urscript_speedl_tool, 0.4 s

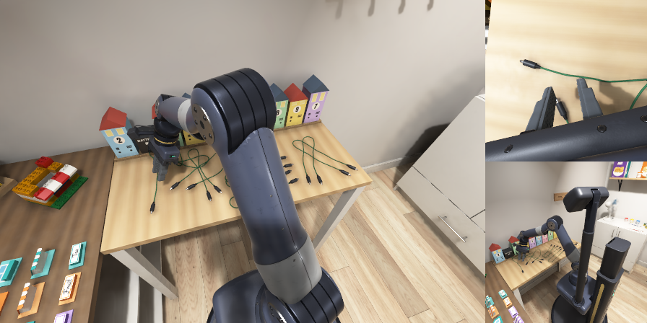R -268 530 430, -34 90 -26, -61 0 79, 31. Base. Head -16 48. Camera 600, 0 74 67, 100 0 0

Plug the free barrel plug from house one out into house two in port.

speedl(in_tool([0.091, -0.077, 0.050, 0.68, -0.02, -1.45]), a=5)
rq_move(182)
set_base([0.000, 0.000, 0.000])
set_head([0.00, 0.00])
